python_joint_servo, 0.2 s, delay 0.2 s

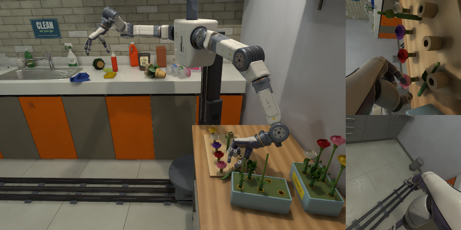R joints 91 30 -70 95 -120 93 -121, 617 -96 440, 0 0 -100, 100 0 0, 96, tips 15 -12 123, 21 106 124, 4 106 125, -13 107 122, -28 104 102. L joints 19 87 -112 50 46 80 -27, 204 701 73, 65 17 -74, -25 97 0, 11, tips 16 -28 124, 15 -65 125, 7 -44 75, -10 -40 66, -21 -39 59. Torso joints 866. Camera 708 1281 670, -33 -83 -45, -92 38 -2
right.servo_j([1.597, 0.518, -1.217, 1.661, -2.097, 1.628, -2.111])
right.gripper.move(0.096)
right.move_thumb(0.015, -0.012, 0.123)
right.move_index(0.021, 0.106, 0.124)
right.move_middle(0.004, 0.106, 0.125)
right.move_ring(-0.013, 0.107, 0.122)
right.move_little(-0.028, 0.104, 0.102)
left.servo_j([0.324, 1.522, -1.960, 0.876, 0.812, 1.401, -0.480])
left.gripper.move(0.011)
left.move_thumb(0.016, -0.028, 0.124)
left.move_index(0.015, -0.065, 0.125)
left.move_middle(0.007, -0.044, 0.075)
left.move_ring(-0.010, -0.040, 0.066)
left.move_little(-0.021, -0.039, 0.059)
torso.move(0.866)

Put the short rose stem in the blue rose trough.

right.servo_j([1.597, 0.516, -1.218, 1.660, -2.097, 1.628, -2.111])
left.servo_j([0.309, 1.494, -1.965, 0.844, 0.832, 1.411, -0.478])
